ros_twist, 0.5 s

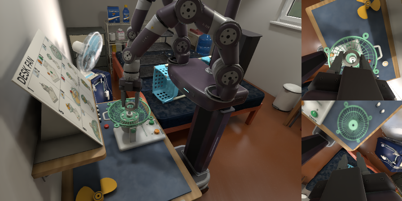R 319 -286 282, 0 -1 -100, 81 -59 0, 30. L 434 48 277, 12 24 -96, 86 -51 -2, 51. Base. Camera 605 650 754, -34 -74 -58, -93 37 6

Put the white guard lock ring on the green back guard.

right_twist: {linear: {x: 0.000, y: -0.001, z: 0.000}, angular: {x: 0.00, y: 0.00, z: 0.00}}
right_gripper: {position: 0.030}
left_twist: {linear: {x: -0.007, y: -0.052, z: -0.077}, angular: {x: 0.18, y: -0.08, z: 0.47}}
left_gripper: {position: 0.041}
cmd_vel: {linear: {x: 0.000, y: 0.000}, angular: {z: 0.000}}
